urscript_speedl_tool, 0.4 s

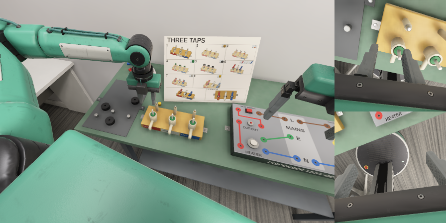R 286 256 167, 0 100 0, 90 0 -43, 110. L -80 419 381, 0 100 -1, 99 0 -16, 38. Base. Head 25 52. Camera 544, 0 79 61, 100 0 0

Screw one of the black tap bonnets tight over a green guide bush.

speedl(in_tool([-0.001, -0.001, 0.000, 0.00, 0.00, 0.00]), a=5) # right
rq_move(0) # right
speedl(in_tool([0.129, -0.138, 0.098, 0.00, 0.01, -0.56]), a=5) # left
rq_move(135) # left
set_base([0.000, 0.000, 0.000])
set_head([0.00, 0.00])
